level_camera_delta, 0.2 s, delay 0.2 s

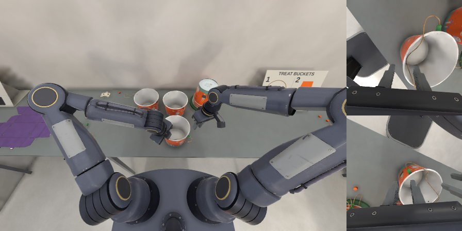R 125 555 326, -23 97 -4, -86 -22 -46, 26. L -40 599 290, 14 97 20, 55 -25 80, 40. Base. Head 0 54. Camera 777, 0 81 58, 100 0 0

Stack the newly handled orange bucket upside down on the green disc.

R506483514494525511500 L507543508500500500500 B500500500 E500500
